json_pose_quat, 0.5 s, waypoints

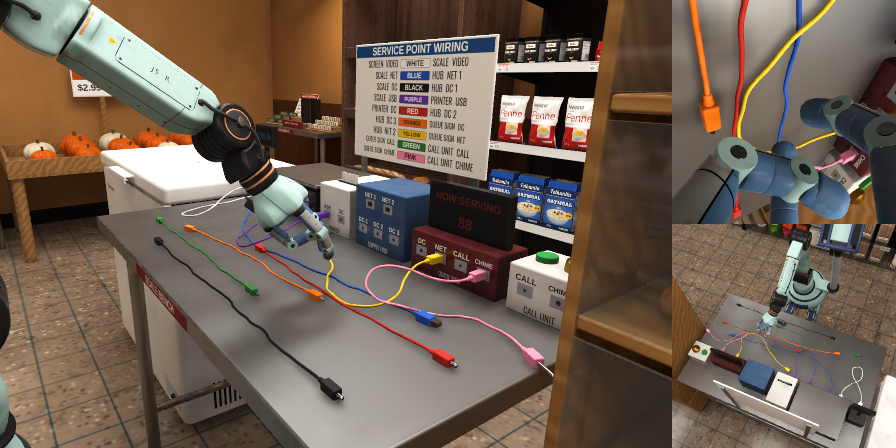R 488 -69 867, 54 -23 -81, 74 -33 59, 31, tips 0 28 102, 18 10 147, -19 11 147. Base. Camera 31 -738 1153, 57 77 -28, 81 -59 1
{"arm": {"position": [0.488, -0.069, 0.867], "rotation": [0.256, 0.797, 0.520, 0.172], "gripper": 0.031, "thumb": [0.000, 0.028, 0.102], "index": [0.018, 0.010, 0.147], "middle": [-0.019, 0.011, 0.147]}, "base": [0.000, 0.000, 0.000]}

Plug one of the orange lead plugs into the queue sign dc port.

{"arm": {"position": [0.462, -0.079, 0.865], "rotation": [0.291, 0.915, 0.266, 0.085], "index": [0.018, 0.011, 0.147]}}
